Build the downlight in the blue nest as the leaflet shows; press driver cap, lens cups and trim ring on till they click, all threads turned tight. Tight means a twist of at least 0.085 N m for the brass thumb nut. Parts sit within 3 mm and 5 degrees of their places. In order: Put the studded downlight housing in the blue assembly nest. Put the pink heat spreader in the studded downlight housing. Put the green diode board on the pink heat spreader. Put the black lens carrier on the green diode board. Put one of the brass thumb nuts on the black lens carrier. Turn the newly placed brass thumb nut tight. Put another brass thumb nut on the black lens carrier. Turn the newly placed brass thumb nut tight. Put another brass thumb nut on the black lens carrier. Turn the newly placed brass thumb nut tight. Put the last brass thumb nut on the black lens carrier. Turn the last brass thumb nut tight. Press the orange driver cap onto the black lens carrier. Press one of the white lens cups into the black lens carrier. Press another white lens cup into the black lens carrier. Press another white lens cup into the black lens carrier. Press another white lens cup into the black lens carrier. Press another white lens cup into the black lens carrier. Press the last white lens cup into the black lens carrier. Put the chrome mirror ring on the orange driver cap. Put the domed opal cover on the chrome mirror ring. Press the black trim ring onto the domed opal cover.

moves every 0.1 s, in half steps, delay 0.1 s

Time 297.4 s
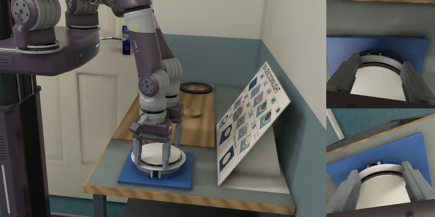C520 R495622467499600499404500528069e471500480 L506623500500600503596501472069e472521541

R502498508503504499500
hold
hold
R502498508 L495498492
R502500508 L496500495
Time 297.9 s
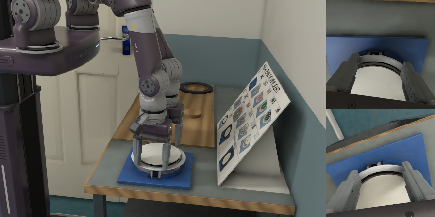C520 R495622467499600499404499528069e471500480 L506623500500600502596501472069e472521541

R502502508 L498500496
L498500499
R501498506
R500498504
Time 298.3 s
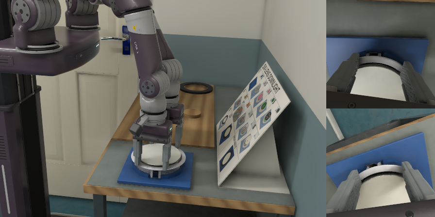C520 R495623467499600500404499528068e471501480 L506623500500600501596501472069e472521541

hold
hold
hold
R500498504 L497498501
R499498502 L499498502
